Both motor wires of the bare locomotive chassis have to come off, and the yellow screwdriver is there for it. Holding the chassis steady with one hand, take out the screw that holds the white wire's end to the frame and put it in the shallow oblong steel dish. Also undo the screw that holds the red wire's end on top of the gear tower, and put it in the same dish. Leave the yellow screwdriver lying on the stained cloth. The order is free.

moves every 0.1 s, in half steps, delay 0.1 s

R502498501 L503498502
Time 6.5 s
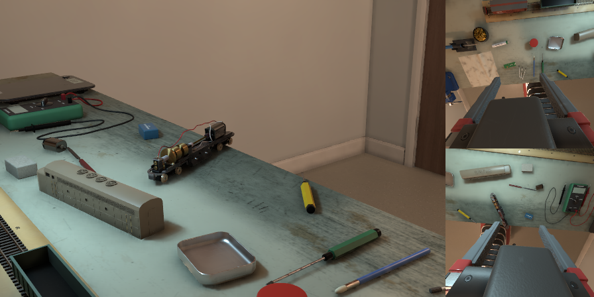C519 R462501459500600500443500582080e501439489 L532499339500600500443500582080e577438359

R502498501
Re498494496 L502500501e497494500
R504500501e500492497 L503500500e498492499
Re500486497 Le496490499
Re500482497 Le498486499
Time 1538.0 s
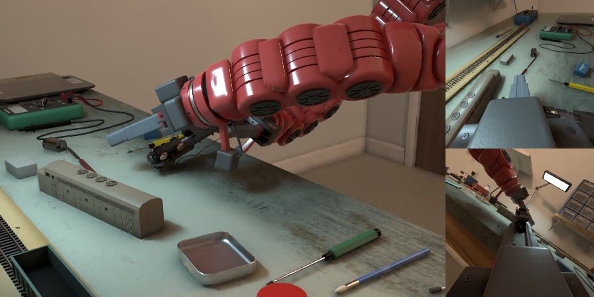C519 R498567461453478415430451552019e570554533 L460563436417541538542500591000e567533415

hold
hold
hold
hold
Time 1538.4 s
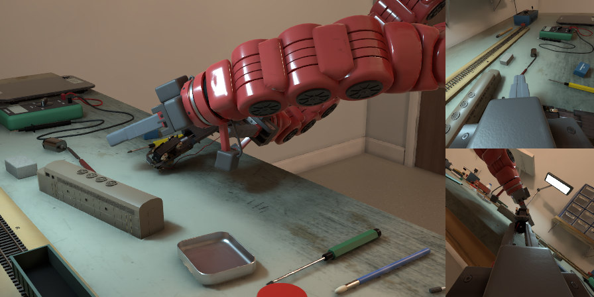C519 R497566461453478414432447551019e569554533 L460563436417541538542500591000e567533415

hold
hold
hold
hold
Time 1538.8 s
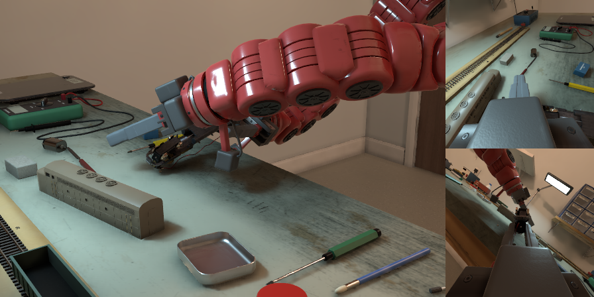C519 R497566461453478414432447551019e569554533 L460563436417541538542500591000e567533415

hold
hold
hold
hold
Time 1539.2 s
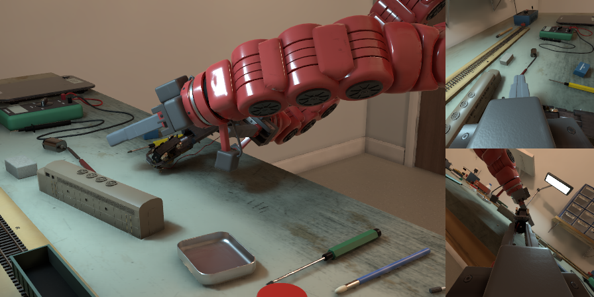C519 R497566461453478414432447551019e569554533 L460563436417541538542500591000e567533415

hold
L506496499
L522490492498500493500
L544482483495498486522
L565474475490496477500
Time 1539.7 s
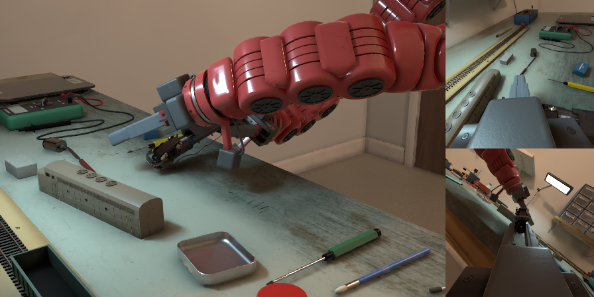C519 R497566461453478414432447551019e569554533 L462562435418544537541500591000e568533414

L579468478488494470500
L578468482486490466500
R503496500 L571474490486488463500
L561476497487486462500
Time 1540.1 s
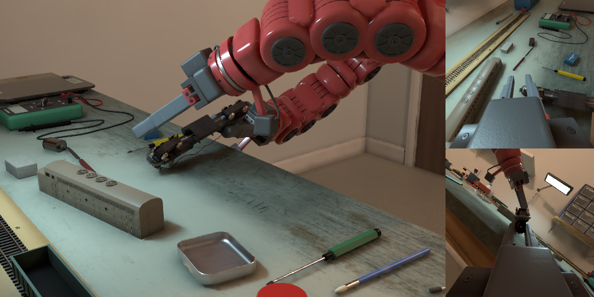C519 R497566461454478414432447551019e569554533 L473558432424558531538500593022e573531411

L553476504487486462500
L548476504487486465500
L543480506490486467500
L536482506491488473500
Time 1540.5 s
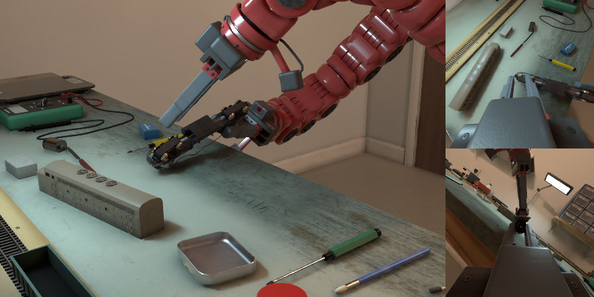C519 R497566461453478414432447551019e569554533 L482554433437575520530500595022e571523413

L530484503493492477500
L523490503
L514494501497498490500
hold
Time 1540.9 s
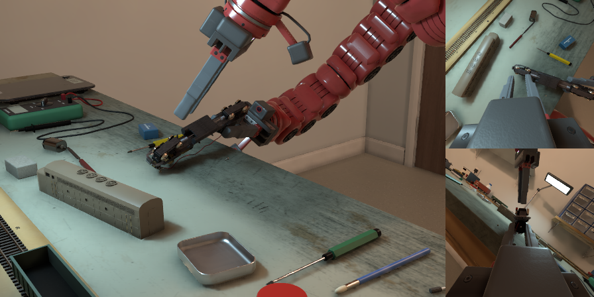C519 R497566461453478414432447551019e569554533 L486553433444581515526500596022e568519415

hold
hold
R503492500
R503488500495500503500
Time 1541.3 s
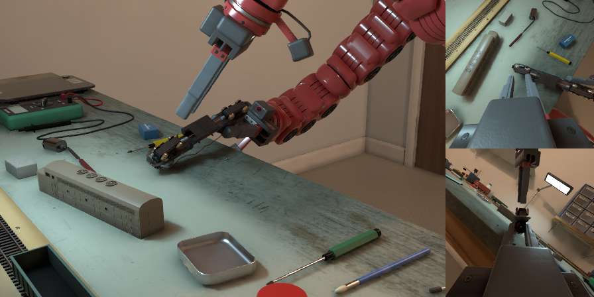C519 R497566461453478414432447551019e569554533 L486553433445582515526500597022e568518416

R502484501493500505500
R500480503489500507500
R497482508489500501500
R493488512485502493500
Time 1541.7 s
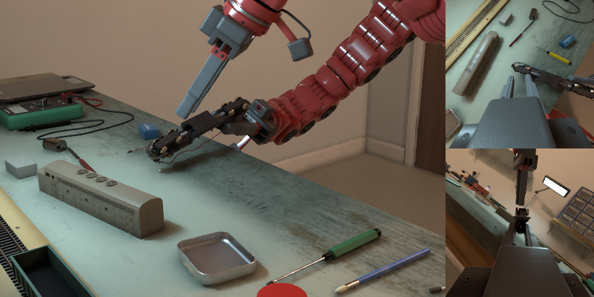C519 R497564461454474415433447552019e569554532 L486553433445582515526500597022e568518416

R492496517481502482500
R496500518474504475500
R498502516471504472500
R497504513468504470500
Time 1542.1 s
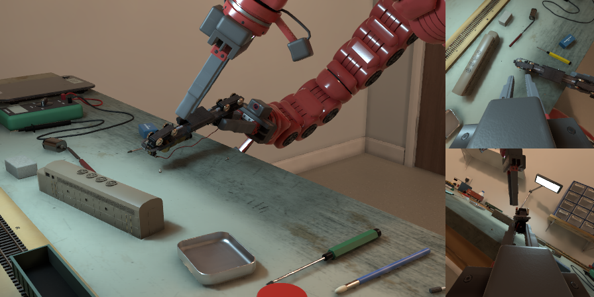C519 R496564464450470419429461558019e569556531 L486553433445582515526500597022e568518416

R496504512468504470500
R497504510469504468500
R497502510469502468500
R497500510468502470500
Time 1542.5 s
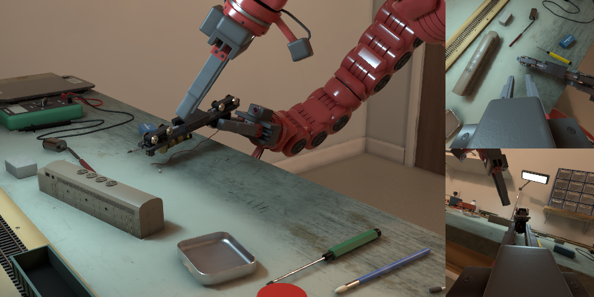C519 R495565466442466426426485565019e573558528 L486553433445582515526500597022e568518416

R497498510468502470500
R497496510468504470500
R497494510468504470500
R497490510468504470500
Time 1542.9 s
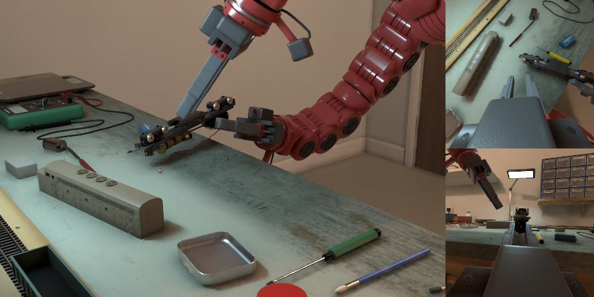C519 R494566468434466433426510567019e576560527 L486553433445582515526500597022e568518416

R497490510468502470500
R497492510468502470500
R497492510468502470500
R498494509468502470500
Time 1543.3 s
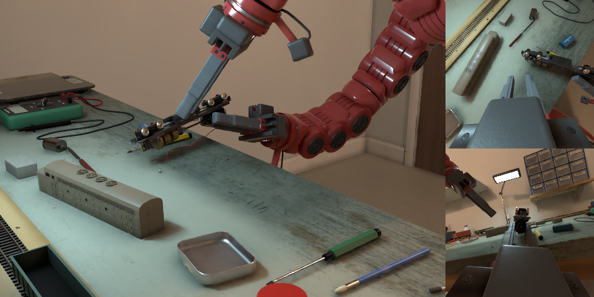C519 R493565469427467440432535564019e581560526 L486553433445582515526500597022e568518416

R501494506468502470500
R503494502468502470500
R505492497468502470500
R507496498468502470500
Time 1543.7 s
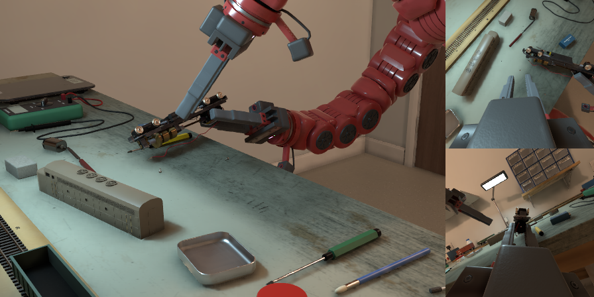C519 R492565470420471447441557557019e585559526 L486553433445582515526500597022e568518416

R508496496468502470500
R507496498469502471500
R505496497469502471500
R505496497471502472500
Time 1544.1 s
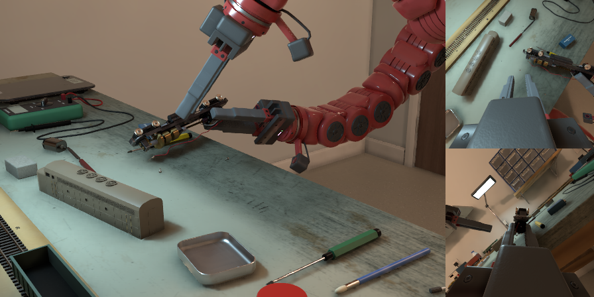C519 R493565470415478453455576547019e591559524 L486553433445582515526500597022e568518416

R505498497478500480500
R504496498
hold
hold
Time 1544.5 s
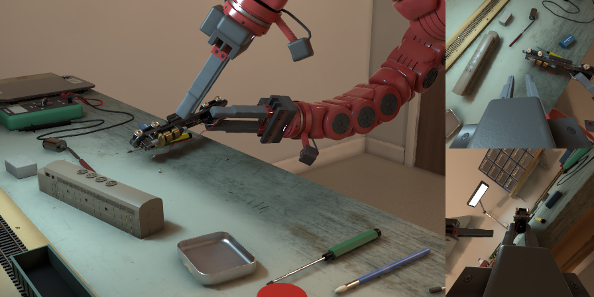C519 R493565469412483455464586538019e594558523 L486553433445582515526500597022e568518416

hold
hold
hold
hold
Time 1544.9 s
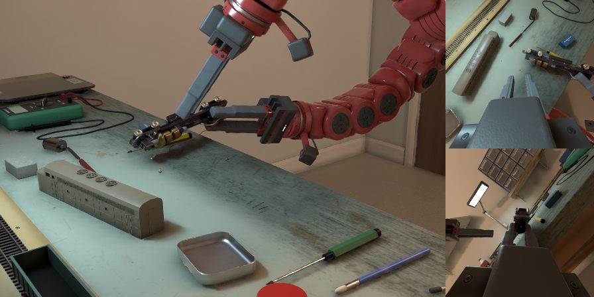C519 R493565469412483455465586537019e593557523 L486553433445582515526500597022e568518416

hold
hold
L489520504500500500492
L477546507
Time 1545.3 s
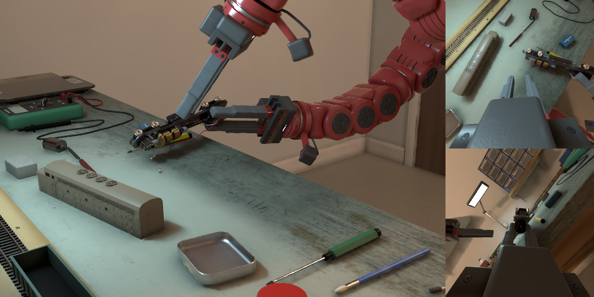C519 R493565469412483455465586537019e593557523 L486553433445582515526500597022e568518416

R503496500 L464568510
L463574512
L466568511
L474554507
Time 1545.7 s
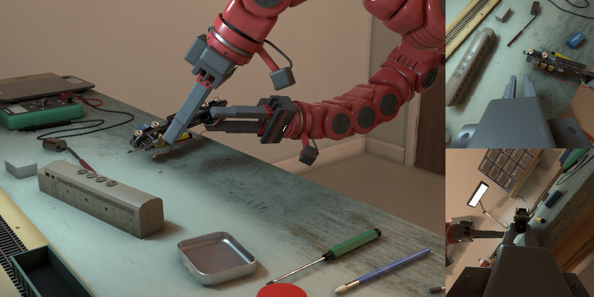C519 R493565469412483455465586537019e594558523 L480564435446583515526500597014e565521419

L483532505
L494518501
hold
hold
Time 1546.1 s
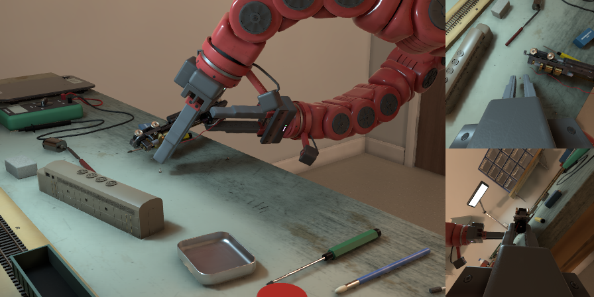C519 R493565469412483455465586537019e594557523 L477570436445582515526500597014e563522422

hold
L499506502
L495514503
L493520505
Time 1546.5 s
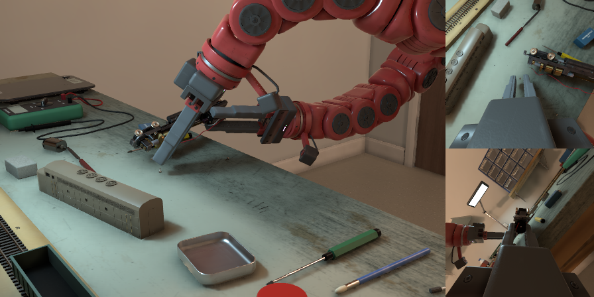C519 R493565469412483455465586537019e594557523 L477570436445582515526500597014e563523422

L493518505
L496512502
hold
hold
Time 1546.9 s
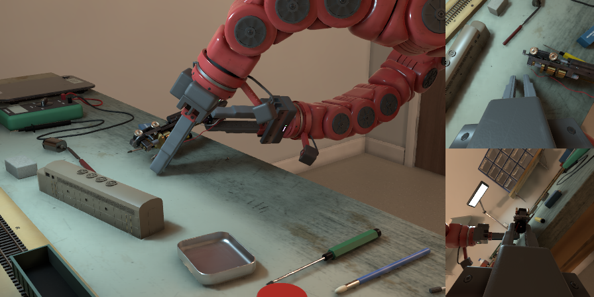C519 R493565469412483455465586537019e594558523 L475574436445582515526500597014e562523423

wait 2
L501496498
hold
L501498498502500501497
L503498500502500501496
hold
